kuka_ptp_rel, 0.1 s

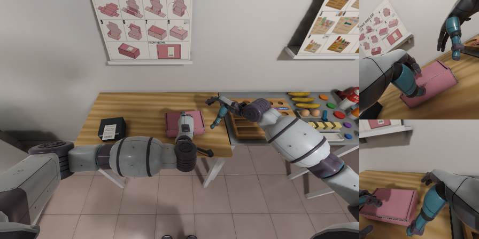R joints 31 48 -33 109 54 -44 47, 648 -166 108, 0 61 -79, 100 0 0, 119, tips 21 -27 145, 30 143 145, 6 143 147. L joints 56 30 -89 121 -24 -93 90, 562 -32 104, 52 2 -85, -85 -4 -52, 50, tips 21 -23 154, 30 -93 155, 6 -93 155. Torso joints 546. Base. Head 0 52. Camera 133 0 718, 62 0 -79, 0 -100 0

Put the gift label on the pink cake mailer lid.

R: PTP_REL {A1 0.66, A2 0.56, A3 -0.61, A4 -0.29, A5 1.83, A6 0.60, A7 -2.66}
R: SET_thumb({thumb_x 0.0, thumb_y 2.9, thumb_z 1.5})
R: SET_index({index_x 0.0, index_y -1.5, index_z 1.0})
R: SET_middle({middle_x 0.3, middle_y -1.6, middle_z 1.3})
L: PTP_REL {A1 -0.25, A2 1.22, A3 -0.19, A4 1.35, A5 -0.85, A6 -0.17, A7 0.09}
L: GRIP(48.3)
L: SET_thumb({thumb_x -0.1, thumb_y -2.1, thumb_z 0.0})
L: SET_index({index_x 0.0, index_y 1.4, index_z 0.0})
L: SET_middle({middle_x 0.1, middle_y 1.5, middle_z -0.2})
